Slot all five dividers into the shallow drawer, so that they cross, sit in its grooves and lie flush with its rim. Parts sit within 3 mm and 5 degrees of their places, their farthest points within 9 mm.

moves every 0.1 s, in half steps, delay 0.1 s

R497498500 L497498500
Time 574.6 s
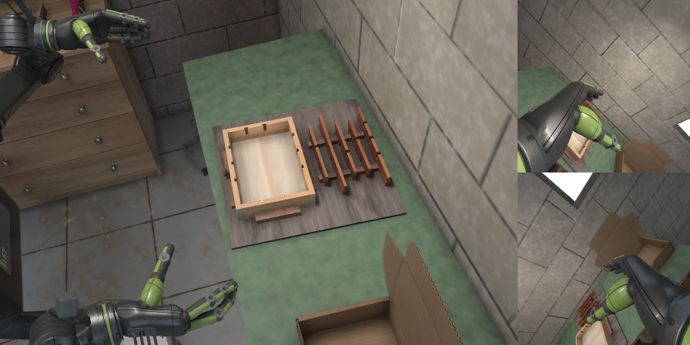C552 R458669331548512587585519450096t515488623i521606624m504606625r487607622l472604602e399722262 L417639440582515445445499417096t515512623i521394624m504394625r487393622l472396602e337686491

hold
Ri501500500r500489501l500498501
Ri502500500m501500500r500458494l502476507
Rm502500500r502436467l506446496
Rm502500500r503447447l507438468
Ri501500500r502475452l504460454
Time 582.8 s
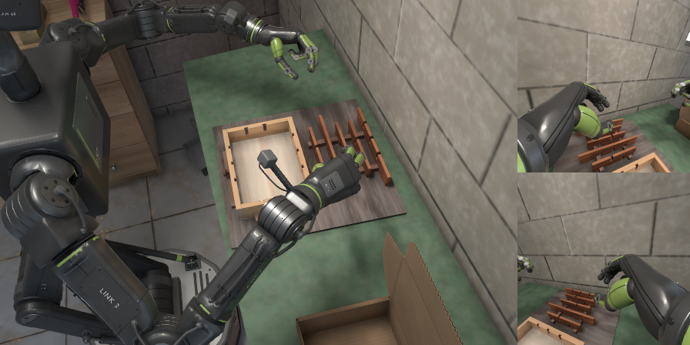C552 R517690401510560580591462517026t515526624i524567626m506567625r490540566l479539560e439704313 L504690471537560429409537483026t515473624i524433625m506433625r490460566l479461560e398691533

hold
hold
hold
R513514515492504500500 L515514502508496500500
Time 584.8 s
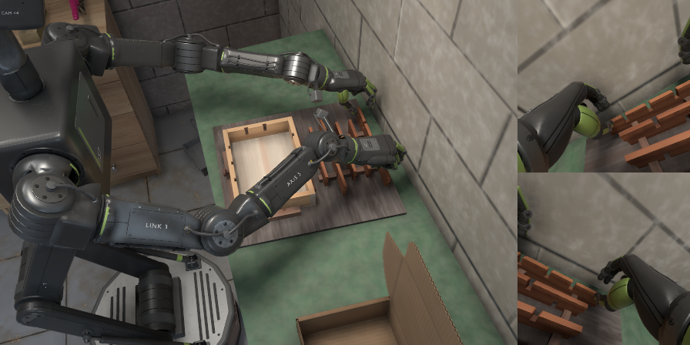C552 R551736435534592518592463515026t515526624i524567626m506567625r490540566l479539560e456703369 L544736484538592495409537480026t515473624i524433625m506433625r490460566l479461560e429698503

hold
hold
R501512499500500508500t500506500i500494500m500495500 L499512499500500508500t500496500i500505500m500505500
R504526499496498517500 L501528499499502517500
R504528499496498522500i500493500m500495500 L501532499496504522500i500505500m500505500
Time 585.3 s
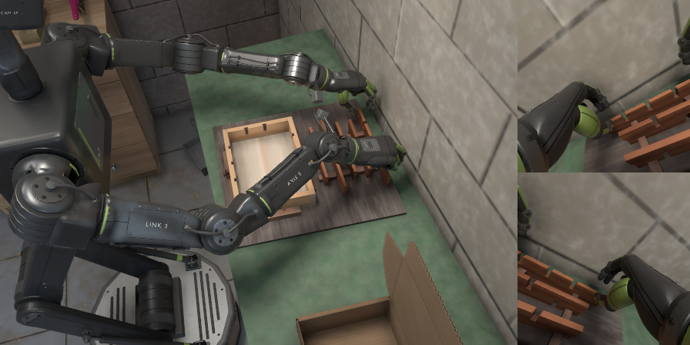C552 R551738436532593518593466515024t515527624i524566626m506567625r490540566l479539560e457702371 L544738484536593495408534480024t515473624i524433625m506434626r490460566l479461560e430698502

R503524497497498524500t500505500i500493500m500495500e518452535 L501526499497504524500t500497500i500505500m500505500
R500516497496498520500t500504500i500493500m500495500e517450531 L501514499499502520500t500497500i500505500m501505500
R499506496498500513500t500504500i500493499m500495500 L499506499498500513500t500497500i500505500m501505500
Rt500505500i500493499m500495500 L496502498498500507500t500497501i500505500m500506500
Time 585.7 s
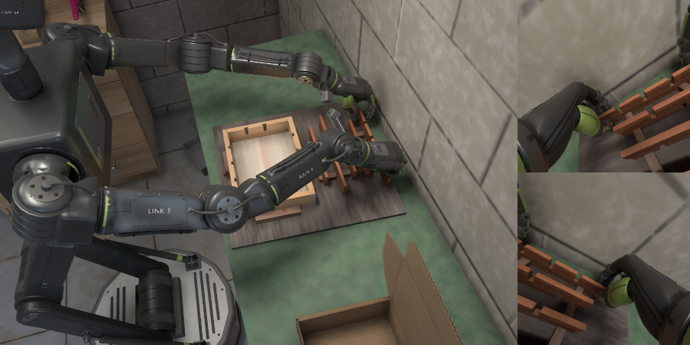C552 R552744436516598515597482518009t515534624i524557626m506560625r490540566l479539560e460693377 L544744484520598492403519482013t515468624i524440626m506441626r490460566l479461560e436693496

R495496497500500503500t500499500i500498499m500495500 Lt500497501i500505500m500506500
Rt500499500m500495500 L496496498t500496500i500506500m500506500
Rt500503499i499497499m500499499 Lt500498499i500503500m500501499
Rt501514496i499494498m500498498r500500499l500500499 Lt501489496i499504498m499504497r500500499l500500499
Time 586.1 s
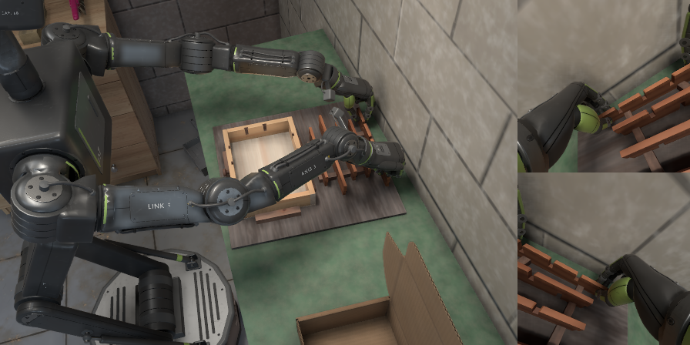C552 R552744436512598515597485518006t515534625i524554625m506554626r490540566l479539560e460691379 L544745484517598491403515482005t515466625i524446626m507446626r490460566l479461560e437692495

Rt502523492i498490497m500494496r500500497l501500497 Lt502480493i498507496m499508495r500500497l500500497
Rt503527489i497487495m499490495 Lt503474490i497510495m499511494
Rt502525490r500500497 Lt502476490r500500497
Ri496486494m499489494r500500497l501500497 Li497511495m499512494r500500497l501499497
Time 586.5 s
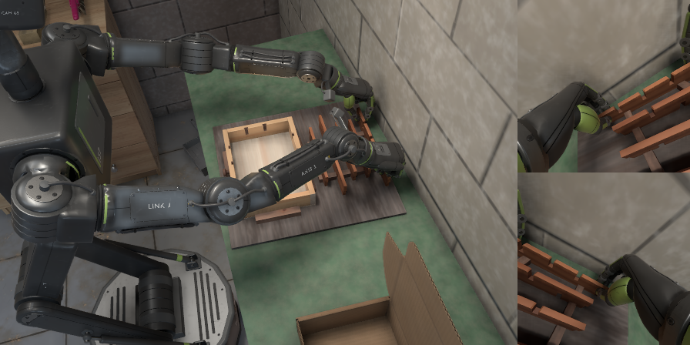C552 R552744436512598515597485518002t516537624i525554626m507555625r490540564l479539557e460691379 L544745484517598491403515482002t515464624i524446625m507447625r490460563l479461557e437693495

Lt502477491i498512495
Rr500500497 Lr500500497
R495496497m499490495r500500497l500500498 Lr500499497l500500498
hold
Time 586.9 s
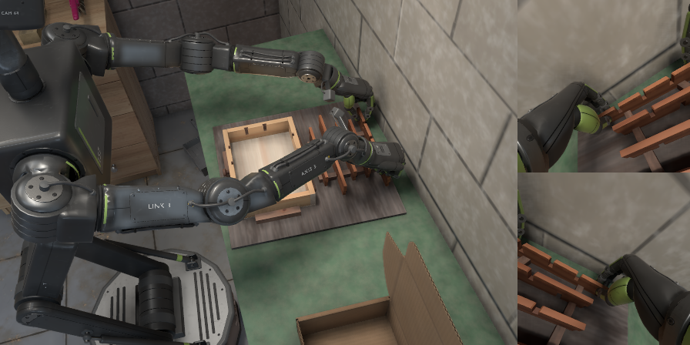C552 R552744436512598515597485518002t515537624i526553626m507554625r490540561l479539555e460691379 L544745484517598491403515482002t515464624i524447625m508447625r490460560l479460554e437693495

Li497511496r500499498l500500498
Rr500501498l500501498
R495496497 Lr500499498l500499498
R495490497 L497488497
R496478496e506488492 L496476498e504486504
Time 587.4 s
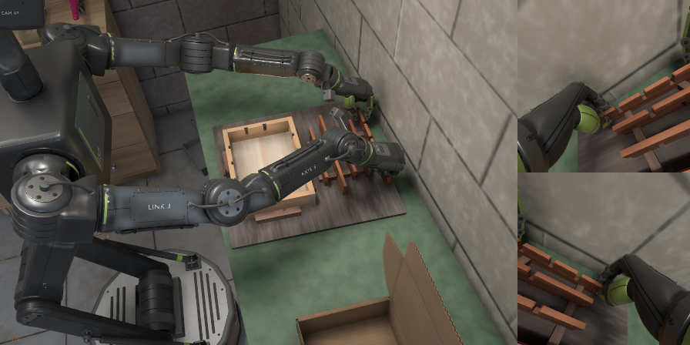C552 R552744436512598515597485518002t516537624i526553626m507554625r490540558l479540552e460692378 L544745484517598491403515481002t516464624i525447625m508447625r490459557l479460552e437693495

R496460498r500501499l500501499e512482487 L496460498t502476490r499498499l500499500e502478511
R496446498 L496448498
R488434495 L487434498
R473422494t503525489r499502499l500501500 L473422494
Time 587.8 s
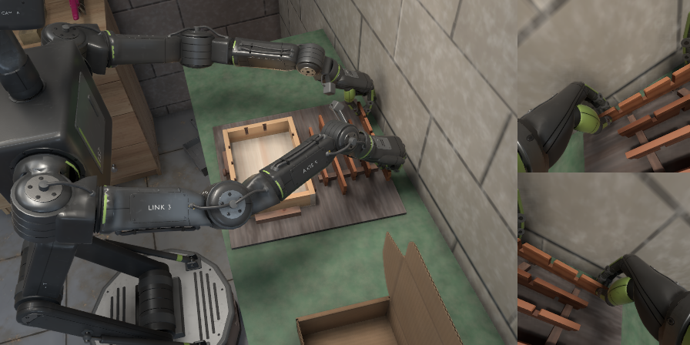C552 R552737436513598515597485518002t516537625i526553626m507554625r490541557l478541551e462689374 L544737484518598491403516481002t516464624i525447625m508447625r490457556l478458551e437689498

R448436490 L448432490
R417470485 L419466484
R398496481 L398494481500500500500
R391504480e476546433 L391502480
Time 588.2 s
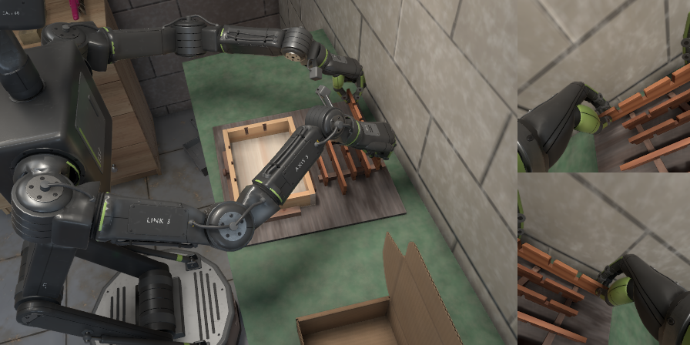C552 R541725433513598515597484518002t516537624i526553626m507554625r490543556l478542551e462693363 L534725482518598491403516482002t516464624i525447625m508447625r489457556l478458551e430689509

R391504482500498500500e475538442 L391502480500500500500
R391504482e473536449 L391502480
R389504481e473532457 L391502480
R389504481e474530462 L391502480
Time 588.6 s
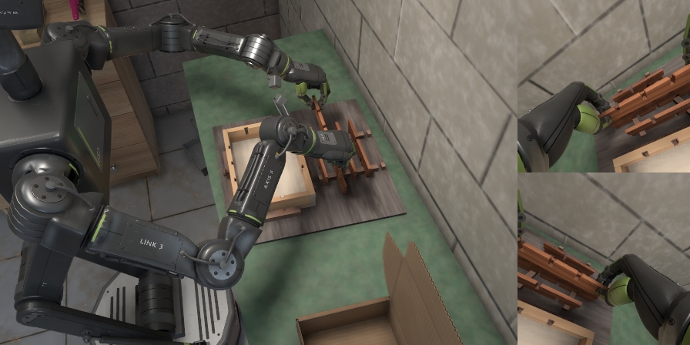C552 R518725429514598515597483518002t516537624i526553626m507554625r490543556l478542551e457703349 L510725477519598492403517481002t516464624i525447625m508447625r489457556l478458551e415694521

R392504481e474528467 L392502478
R391506480e472528474 L391504477
R392506481e472526477 L392504478
R393508483e473524484 L394506480t503476490m497512493
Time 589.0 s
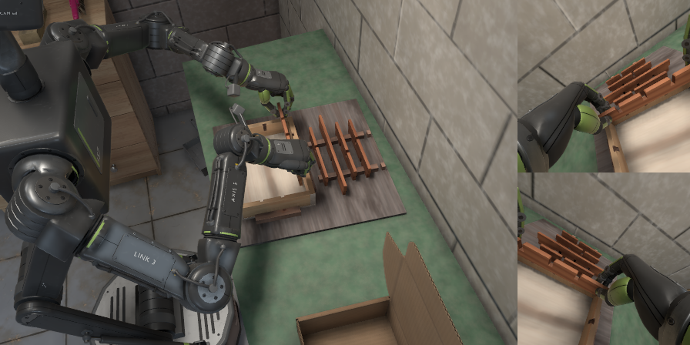C552 R494726424514598515597483518002t516537624i526553626m507554625r490543556l478542551e451709341 L487726473519598492403517482002t516464624i525447625m508447625r489457556l478458551e403695529

R409512485e475522487 L409510482500500500500
R434518489 L437516486
R461518492 L462518491499500501500
R482510498 L482510495
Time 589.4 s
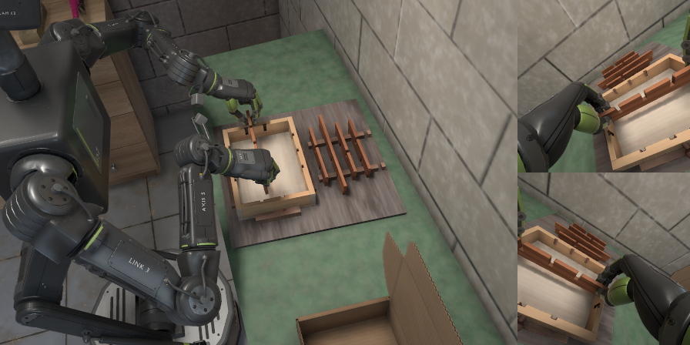C552 R475728421514598515597483518002t516537624i526553626m507554625r490543556l478542551e445714338 L468728469519598492403517482002t515464624i525447625m506447625r489457556l478458551e393696533

R493504498
hold
hold
L497498497
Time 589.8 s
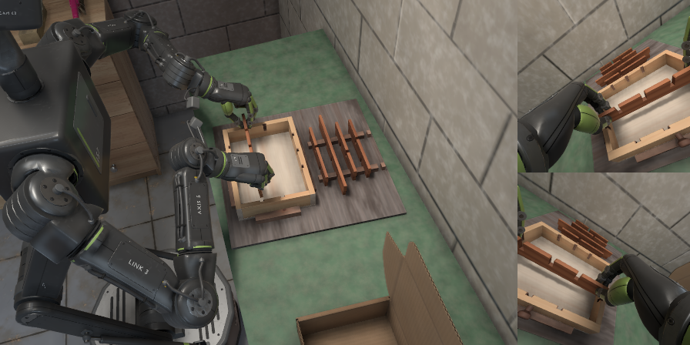C552 R473730420513598515597484518002t516537624i526553626m507554625r490543556l478542551e444715337 L465730469518598491403516482002t515464624i525447625m505447625r489457556l478458551e391696533

hold
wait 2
R500500500 L500498497
Li496511494m500511494
hold
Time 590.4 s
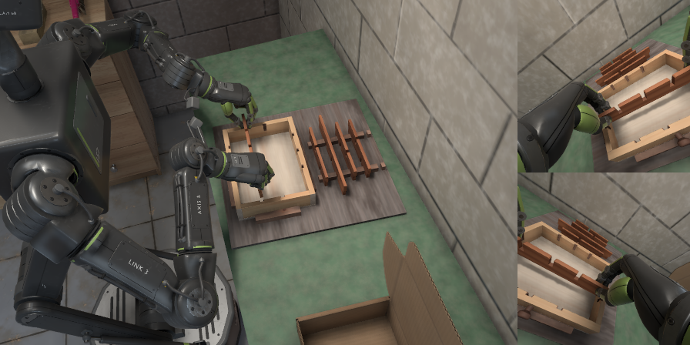C552 R473730420513598515597484518002t516537624i526553626m507554625r490543556l478542551e444715337 L465730469518598491403516482002t515464624i525447625m505447625r489457556l478458551e391696533

hold
R499498499497500505500 L502502496497500505500
R501500499495500510500 L503506495495500510500
R501508499497500508500 L502512496497502508500
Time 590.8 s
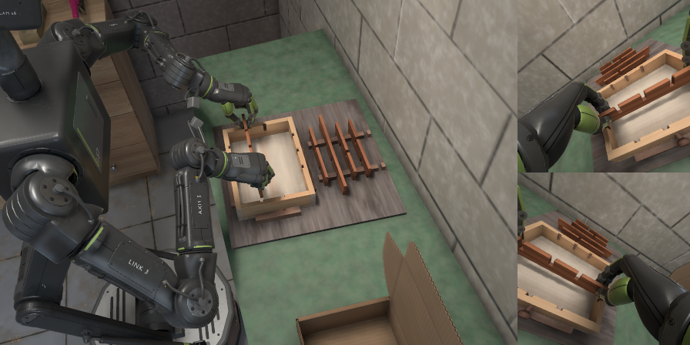C552 R473730420512598514597486518002t516537624i526553626m507554625r490543556l478542551e444715338 L466730469517598490403515481002t515464624i523447625m507447625r489457556l478458551e392696533

R499516499 L499518496
R499520499499498501500 L496522496499500501500
R499520499 L496520496
R497518500 L499516496e501500499
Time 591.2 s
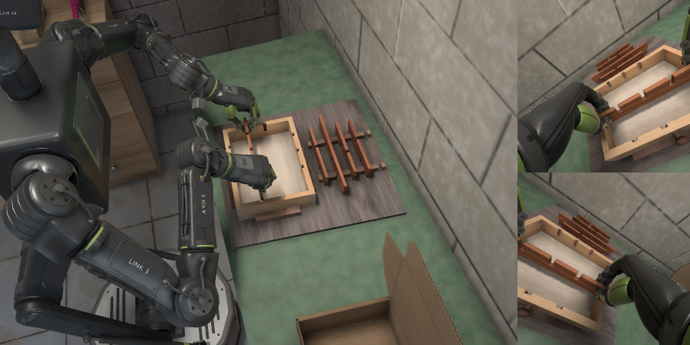C552 R474732420508599512598490518002t516537624i526553626m507554625r490543556l478542551e444715338 L466734468513599489402511482002t515464624i523447625m507447625r489457556l478458551e392697532

R499514499 L500512497
hold
hold
hold
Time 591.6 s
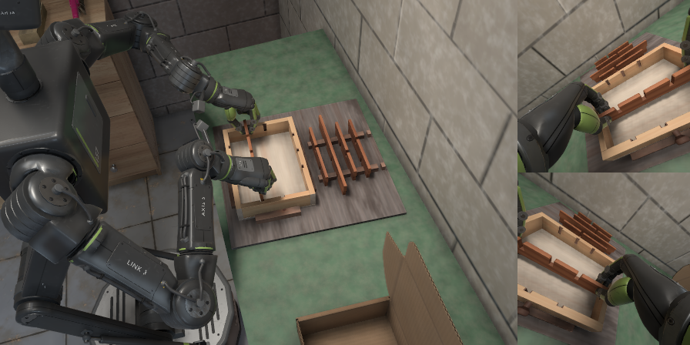C552 R474734420508599512598490519002t516537624i526553626m507554625r490543556l478542551e443716337 L466736468513598488402511482002t515464624i523447624m507447625r489457556l478458551e392697532

R497506500499500501500t503527488i494485493 Lt504475489m498512494
R497508500498500504500t504528488i494484493m498490495 L500506497500500506500t504473488i498512495m498513493
R500510500498500507500 L500508497500500508500
R500512497498500507500 L499512499500500508500t505473488
R500512497498500507500 L499514499
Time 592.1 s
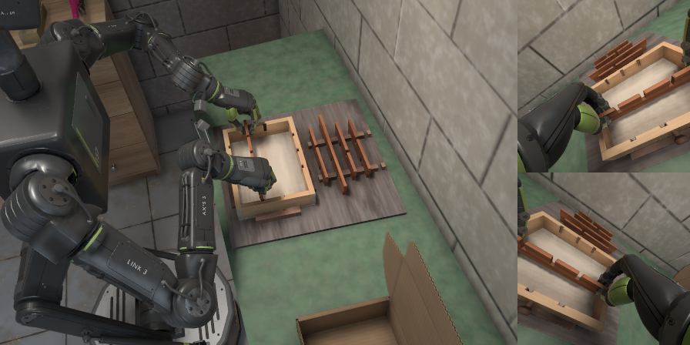C552 R474735421506599512598492519002t514537624i521553626m506554625r490543556l478542551e443716338 L466736468510599488402508482001t514464624i524447625m504447625r489457556l478458551e393697532

R499514496 L497514497500500503500
R499516496 L496516498
R499518496 L496516498
R499518496 L496516498
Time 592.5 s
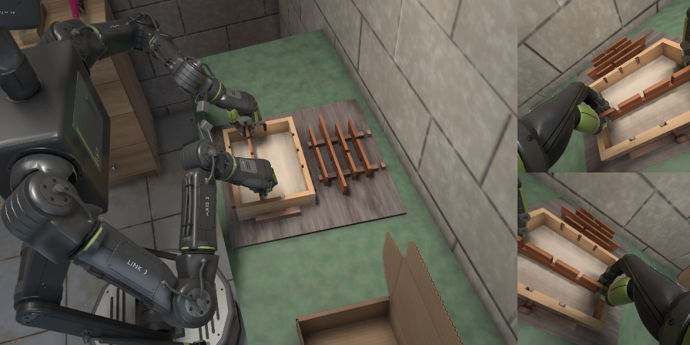C552 R474737421503599512598495519002t514537624i521553626m505554625r490543556l478542551e443716338 L466738468508599488402506482001t514464624i524447625m503447625r489457556l478458551e393697532

R499520496 L497518497
R499518496 L499516499
R499518496 L499514499
R499518496 L499514499
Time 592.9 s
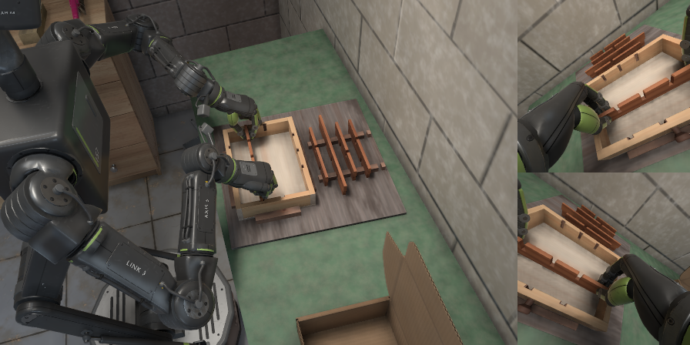C552 R474739421503599512598495519002t514537624i521553626m505554625r490543556l478542551e442717337 L466741468508599488402506482001t514464624i524447625m503447625r489457556l478458551e392698531

R500518497t504528488 L497516497
R500518497 L497516497
R499518496 L497516497t504473488i496513494
R499518496e499500496 L499514499
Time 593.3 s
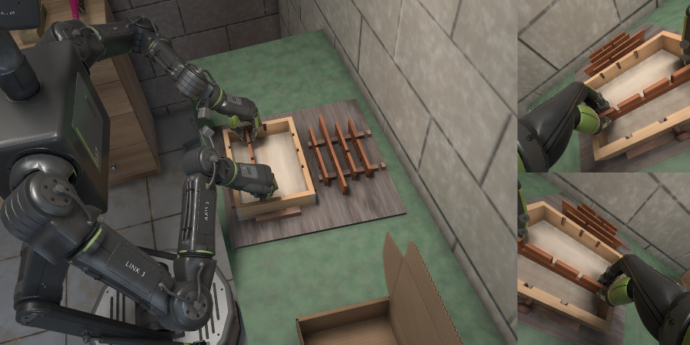C552 R474741421503599512598495519002t514537624i521553626m505554625r490543556l478542551e441718337 L466743468508599488402506482001t514464624i524447625m503447625r489457556l478458551e392699531

R499520496e499500496 L497516500
R499522496 L497520500
R499524496
Rt504528487i499485493m500488494 L497520500
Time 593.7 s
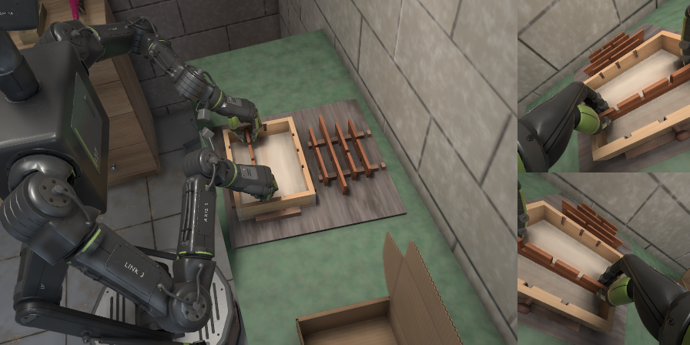C552 R474742421504599512598494519002t514537624i521553626m505554625r490543556l478542551e441717336 L466744468509599488402507482001t514464624i522447625m503447625r489457556l478458551e391700531

hold
hold
R499516499t503522492i497489496m500491496 L497514500t503479492i499510496m502511495
R499510499t500508498i498496499m500497499 L497510500t501493498i500503499m501503499
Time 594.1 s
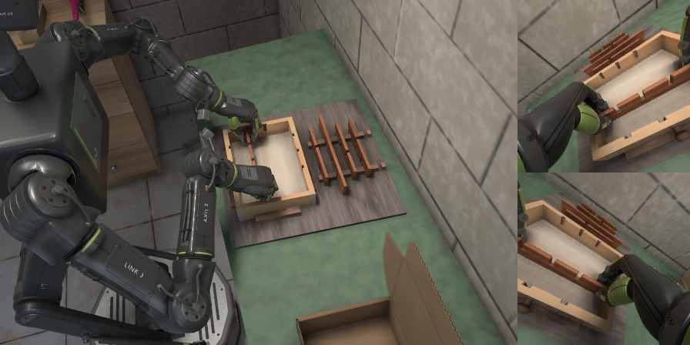C552 R474742420504599512598494518001t515537624i525553625m506553624r490543556l478542551e441717336 L466744468509599488402507482001t514464624i522447625m503447624r489457556l478458551e391700531

R499506499t499499500i499501500m499501500 L497506500t500501500i500499500m499499500
R499502499t499497500i500503500m499503500 L499502499t500503500i500497500m498497500
R497498497t500495500i500505500m500505500 L497498500t500505500i500495500m499495500
R497490497t500489499i501511499m500513500r500500503l500498504 L497488500t501510500i500487500m500487500r500502503l501502502
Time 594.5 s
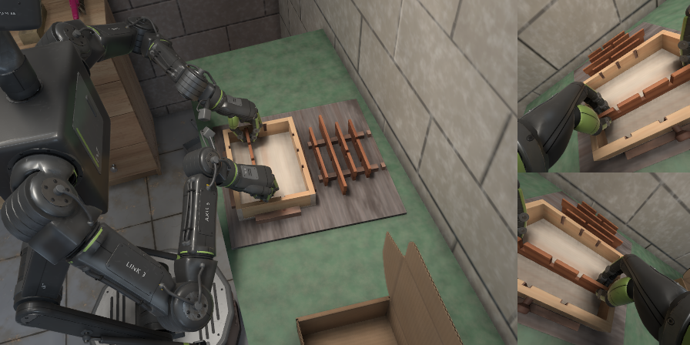C552 R474742421503599512598495519006t514535624i524555626m505555625r490543556l478542551e441717337 L466744468508599488402506482005t514466624i522445625m503445625r489457556l478458551e392700531

R497466497500498500500t501491500i500513500r500499504l500499503 L497466500i501489500m502488500r500501503l500501503
R499444496501492499500t501495500i500509500m500508501r500498507l501498506 L504448499t501505500m502492500r500502507l501502506
R496442487501472499500r500499504l501500503 L533448495502498496500t501501500m502497500r500500504
R496452477500450497500t500501500r500501503l500500503e514454437 L566456490506498492500l500500503e555500481
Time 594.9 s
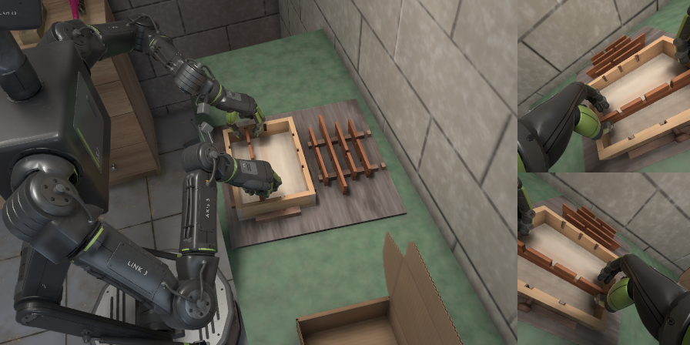C552 R474736420503599512598495521027t515525624i524567626m506567625r490542560l478540554e443716337 L466738468508599488402506482026t514475624i523434625m505433625r490458559l478460554e393698531

R494464473502440496500r500500502l500500502 L589474485508498488500t500499500r500500502l500500502e564504467
R494472473503438497500r500500502 L600490486509500486500m501500500
R493476474503436497500 L603498486508498485500r500500502l501501502
R493480474503438497500r500500501l501500501 L601498487508498485500r500500502l501500501
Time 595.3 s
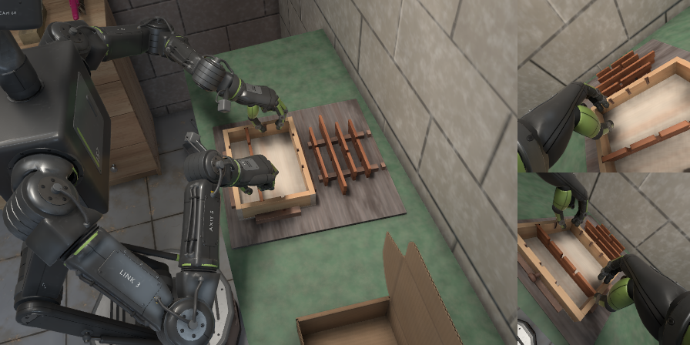C552 R472728415501599513580492559027t515526624i524568626m506568626r490541564l478540558e445706322 L485732466515599493403514481026t515474624i523433625m506433625r490459563l478460558e406699525

R493480474503438497500r500499501 L594504488508498485500l501500501
R493478477506438498500 L583514491508498488500
R493478477506438498500r500499501l500499501 L556528493505500490500r500501501e524508470
R493480477506438498500 L526534496
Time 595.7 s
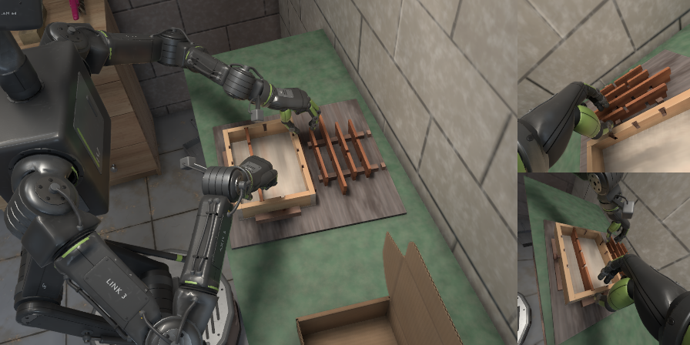C552 R471723410497599514544488589027t515526624i524568626m506568626r490541565l479540559e443695310 L506733464525597499405524481026t515474624i523433625m506433625r490459565l479461559e417701515

R493480477503438497500 L507524499
R491480481503442497500 L499508501
R491482484504452499500
R494486487504462499500
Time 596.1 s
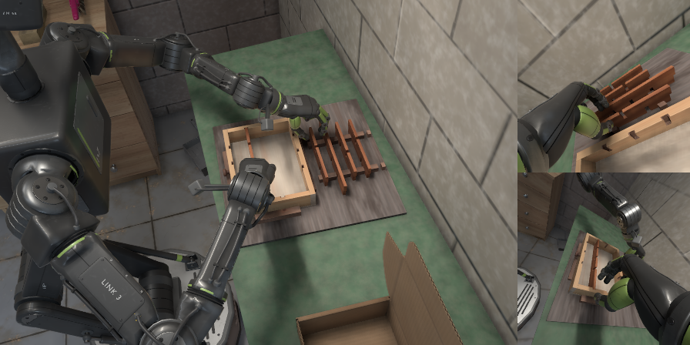C552 R470720405493599515501485599027t515526624i524568626m506568626r490540566l478539560e444691308 L510738464527596499405526481026t515474624i523433625m506433625r490460566l479461559e418703513

R496492493501478499500
R496496498500490500500
hold
hold
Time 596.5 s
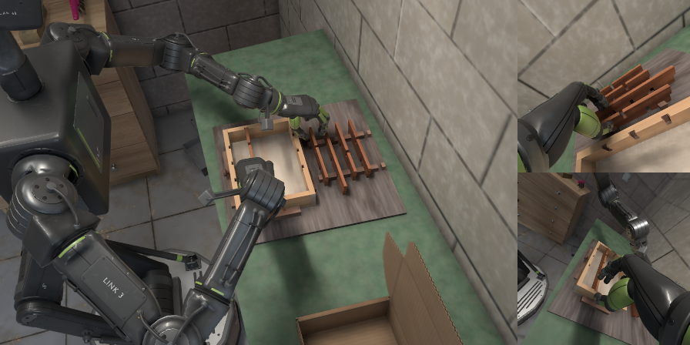C552 R469718403491598515482483597027t515526624i524568626m506568626r490540566l478539560e445690309 L510738464527596499405526481026t515474624i523433625m506433625r490460566l479461559e418703513

hold
hold
hold
L498498504
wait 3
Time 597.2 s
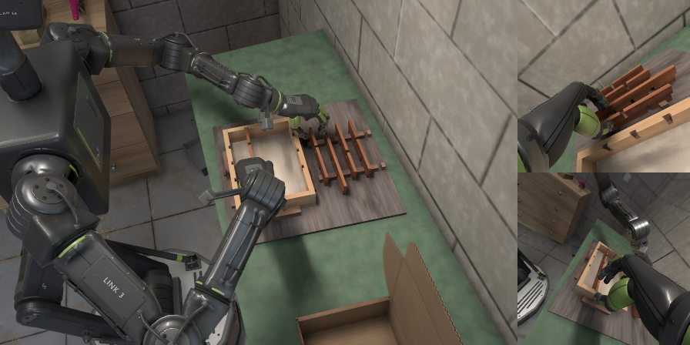C552 R469718403491598515482483597027t515526624i524568626m506568626r490540566l478539560e446690310 L510738464527596499405526481026t515474624i523433625m506433625r490460566l479461559e417703513

L499508499500500503500t500496500i501503500m500504500
L500520500498500507500
L500522500498500510500t500496500m500504500
L500518500498500510500t500496500i500503500m500504500
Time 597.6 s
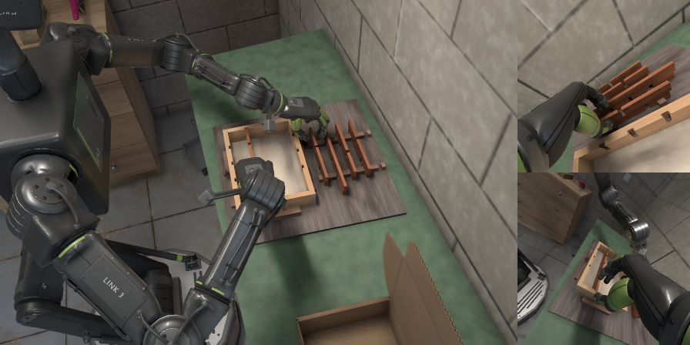C552 R469718403491598515482483597027t515526624i524568626m506568626r490540566l478539560e446690310 L510741464523597499404523481020t515471624i524435625m506436625r490460566l479461559e418703512

L500510500500502508500m500504500
L499506501500502506500t500497500i500503500m500504500
Lt500497500i500503500m500504500
L497500500499500501500t500496500m500504500
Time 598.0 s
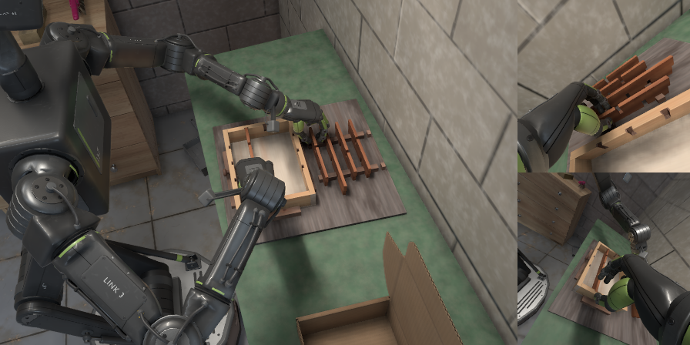C552 R469718403491598515482483597027t515526624i524568626m506568626r490540566l478539560e446690310 L510744464518598498403517482013t515467624i524438625m506440625r490460566l479461559e419703511

Li500503500m500504500
Lt500496500i500503500m500504500
Lt500501500i500503500m500502500
Li500503501m500499500
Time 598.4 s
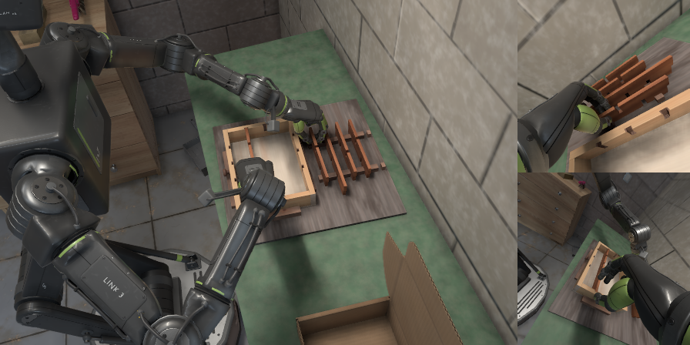C552 R469718403491598515482483597027t515526624i524568626m506568626r490540566l478539560e446690310 L510744464517598497403517482006t515464624i524442625m507444626r490460566l479461559e419703511

Li500503501
Li500504500m500499500
Li500505500m500501500
Lt501491497i499505498m499505498r500500499l500500499
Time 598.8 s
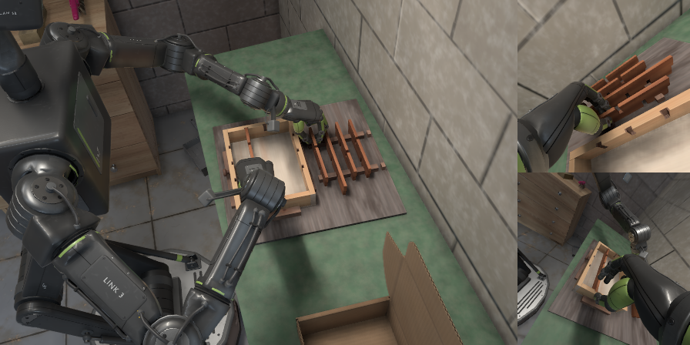C552 R469718403491598515482483597027t515526624i524568626m506568626r490540566l478539560e446690310 L510744464518598497403517482007t515466624i524445626m507443625r490460566l479461559e419703511

Lt502481494i498508496m499509496r500500497l500500497
Lt503475490i497510494m499511494
Lr500500497
Li497512495r500500497l501499498
